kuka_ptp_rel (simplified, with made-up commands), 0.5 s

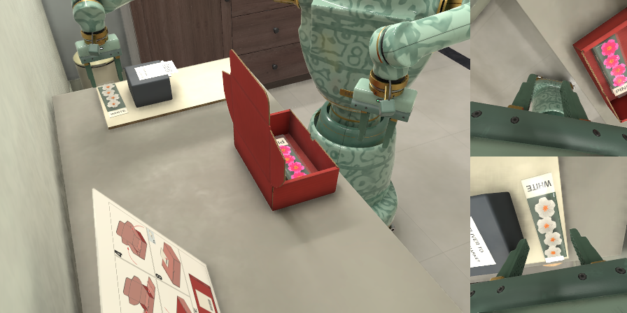R joints 128 66 -123 55 -107 101 -99, 539 -618 78, 1 1 -100, 80 -60 0, 67. L joints 139 27 -122 93 -87 89 27, 563 145 139, 0 0 -100, -1 -100 0, 40. Torso joints 172. Base. Camera 1310 225 703, -66 -37 -66, -46 89 -3

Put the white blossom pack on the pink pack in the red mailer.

R: PTP_REL {A1 -7.99, A2 -0.15, A3 2.16, A4 -0.89, A5 4.39, A6 -7.51, A7 2.66}
R: GRIP(56.9)
